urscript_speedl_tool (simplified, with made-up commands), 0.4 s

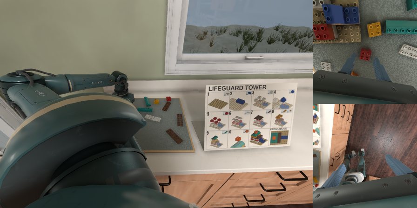R 445 33 -123, 0 100 0, 54 0 -84, 110. L -178 440 507, -1 100 0, 96 1 -28, 48. Base. Head 57 37. Camera 498, 0 60 80, 100 0 0

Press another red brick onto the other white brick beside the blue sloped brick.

right: speedl(in_tool([0.000, 0.000, 0.000, 0.00, 0.00, 0.00]), a=5)
right: rq_move(0)
left: speedl(in_tool([-0.001, 0.005, 0.035, 0.00, 0.00, 0.00]), a=5)
left: rq_move(145)
set_base([0.000, 0.000, 0.000])
set_head([0.00, 0.00])
